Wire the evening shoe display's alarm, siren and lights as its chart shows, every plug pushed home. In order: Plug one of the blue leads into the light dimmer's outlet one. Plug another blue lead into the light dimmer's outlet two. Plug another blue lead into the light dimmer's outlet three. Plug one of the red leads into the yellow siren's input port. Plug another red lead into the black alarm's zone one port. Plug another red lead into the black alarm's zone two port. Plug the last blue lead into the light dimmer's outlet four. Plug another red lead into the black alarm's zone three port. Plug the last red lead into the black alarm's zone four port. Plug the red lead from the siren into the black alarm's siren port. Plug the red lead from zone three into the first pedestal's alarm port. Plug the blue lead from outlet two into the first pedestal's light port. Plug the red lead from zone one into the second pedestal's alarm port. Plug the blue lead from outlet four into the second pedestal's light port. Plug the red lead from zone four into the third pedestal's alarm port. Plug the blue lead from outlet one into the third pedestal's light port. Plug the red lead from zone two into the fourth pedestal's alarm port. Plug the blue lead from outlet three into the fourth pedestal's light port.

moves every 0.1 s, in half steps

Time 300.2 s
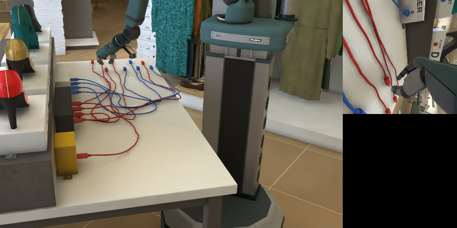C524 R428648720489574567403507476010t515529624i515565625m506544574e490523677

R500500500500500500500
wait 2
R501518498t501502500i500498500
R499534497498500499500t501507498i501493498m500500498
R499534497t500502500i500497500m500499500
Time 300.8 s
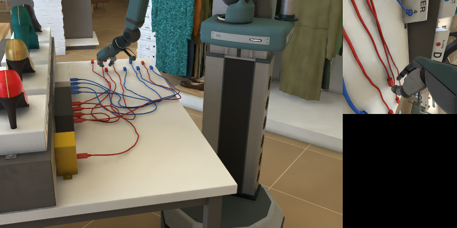C524 R428652720489574566403507476007t515532624i516562625m506544574e489526678

R501526498t501506498i501494498m500500498
R501516498t500499501i500501501m500500501
R500508500t499497501i499503501
Rt500496501
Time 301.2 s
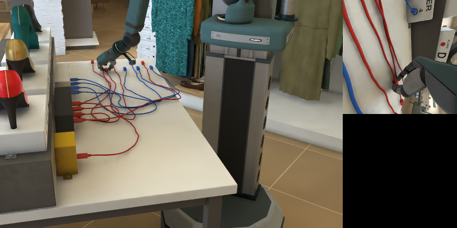C524 R428656719489574566403507476005t515532624i516560625m506543573e488530678

Rt500503499i500498499m500500499
Rt500499501i499503501m500500501
Rt500499501i499504501m500500501
R500502500i499505501
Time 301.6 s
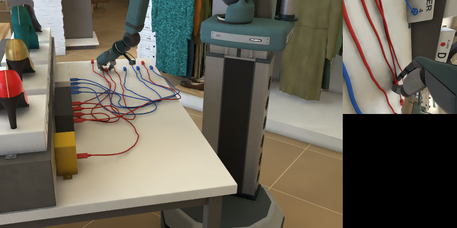C524 R428656719489574566403507476006t515531625i516560625m506543574e488530678

Ri499505501
Rt500507500i500498501
hold
Rt500507499i500497500
Rt501506498i501495499
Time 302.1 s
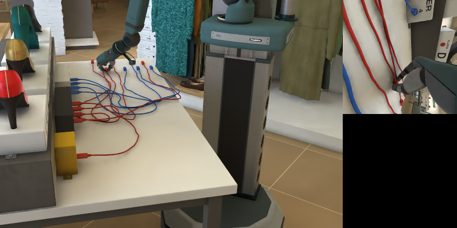C524 R428656719489574566403507476002t515534625i516559626m506543574e488530678

Rt502513496i502489496m500500497
Rt502519494i503483494
R502496501t502519493i503482493m500500497
R502478501m500500497
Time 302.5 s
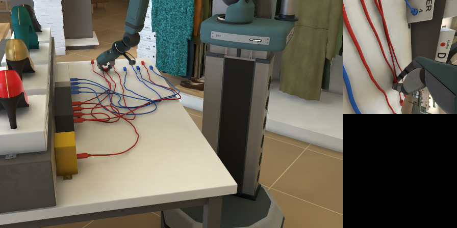C524 R428655719489574566403507476000t515536625i516559626m506544572e488529678

R502456494m500500497
R505440472501494498500m500500497
R510440446501488496500m500500497
R515454422502484494500
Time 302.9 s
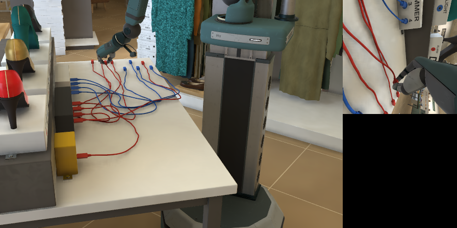C524 R429644713487574566404508472000t515537624i516559626m506544568e491518674

R517468401503478493500m500500497
R518480393505476493500
R519488391505474493500m500500497
R520492390505472493500
